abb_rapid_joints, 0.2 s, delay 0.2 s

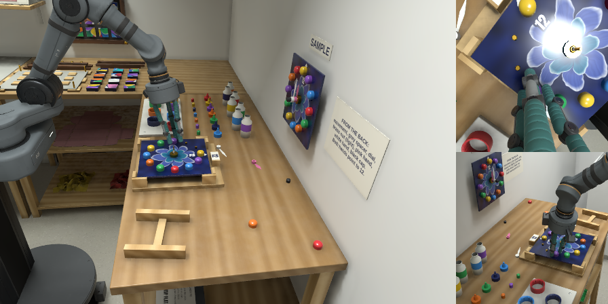R joints -52 53 23 107 -25 45 3, 563 76 53, 21 -15 -97, -12 -98 13, 27. Torso joints 642. Camera 551 -884 591, 18 83 -52, 98 -17 6
MoveAbsJ [-52.3,53.0,22.6,106.8,-25.3,45.4,3.3], vmax, fine, tool0;
g_MoveTo 27.3;
Set_torso [642.4];

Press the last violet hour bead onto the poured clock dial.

MoveAbsJ [-52.6,53.4,24.6,107.3,-25.3,42.8,4.9], vmax, fine, tool0;
g_MoveTo 18.5;
